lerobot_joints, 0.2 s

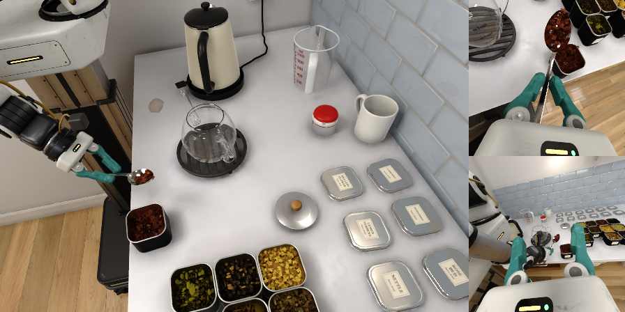R joints 64 54 62 131 -133 -54 -145, 345 -18 377, -9 99 -8, 99 9 7, 72. L joints -64 64 -18 133 104 -28 -169, 297 171 117, 36 66 -66, 86 -50 -4, 7. Torso joints 904. Camera 697 383 587, -63 7 -78, 20 98 -7
{"right_j1.pos": 64.5, "right_j2.pos": 54.1, "right_j3.pos": 61.5, "right_j4.pos": 130.9, "right_j5.pos": -133.3, "right_j6.pos": -54.2, "right_j7.pos": -145.3, "right_grip.pos": 100, "left_j1.pos": -64.1, "left_j2.pos": 64.3, "left_j3.pos": -18.5, "left_j4.pos": 132.6, "left_j5.pos": 104.0, "left_j6.pos": -27.9, "left_j7.pos": -168.9, "left_grip.pos": 9, "t1.pos": 904.1}

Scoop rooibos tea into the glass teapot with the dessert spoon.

{"right_j1.pos": 64.3, "right_j2.pos": 54.3, "right_j3.pos": 61.3, "right_j4.pos": 130.8, "right_j5.pos": -133.5, "right_j6.pos": -54.1, "right_j7.pos": -145.4, "right_grip.pos": 100, "left_j1.pos": -56.2, "left_j2.pos": 60.6, "left_j3.pos": -15.6, "left_j4.pos": 133.4, "left_j5.pos": 110.3, "left_j6.pos": -30.6, "left_j7.pos": -172.2, "left_grip.pos": 0, "t1.pos": 905.4}
